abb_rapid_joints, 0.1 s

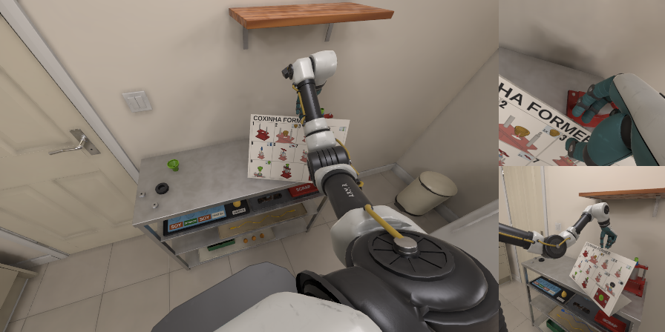R joints 53 33 69 14 -97 16, 555 -530 287, -13 9 -99, 82 -55 -16, 27, tips 15 26 124, 24 68 125, 6 68 125, -10 40 66, -21 39 60. Torso joints 447. Base. Head -27 48. Camera 63 -41 698, 59 -30 -75, -45 -89 0
MoveAbsJ [52.7,33.4,68.5,14.4,-96.8,16.3], vmax, fine, tool0;
g_MoveTo 27.0;
Set_thumb [15.2,25.9,124.3];
Set_index [23.5,68.1,125.4];
Set_middle [6.3,67.8,125.5];
Set_ring [-10.4,40.1,65.7];
Set_little [-21.3,39.1,59.9];
Set_torso [447.1];
Set_base [0.0,0.0,0.0];
Set_head [-27.0,48.0];

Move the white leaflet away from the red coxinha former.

MoveAbsJ [51.3,33.2,67.7,14.7,-94.8,16.1], vmax, fine, tool0;
g_MoveTo 19.7;
Set_thumb [15.2,29.9,124.3];
Set_index [23.5,63.1,125.4];
Set_middle [6.3,62.8,125.5];
Set_ring [-10.7,40.2,65.8];
Set_little [-21.1,38.9,60.4];
Set_base [0.0,-0.1,0.0];
